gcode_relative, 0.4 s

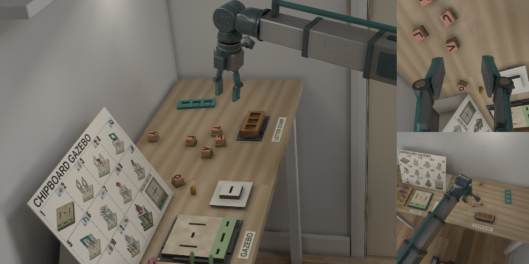R 743 -233 992, 13 -2 -99, -91 39 -12, 45. Base. Camera 307 1369 1805, 28 -83 -49, -96 -25 -11

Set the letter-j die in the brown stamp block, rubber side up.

G91 G1 X16.6 Y-24.7 Z-63.1 A10.4 B-3.1 C-31.4 S43.7
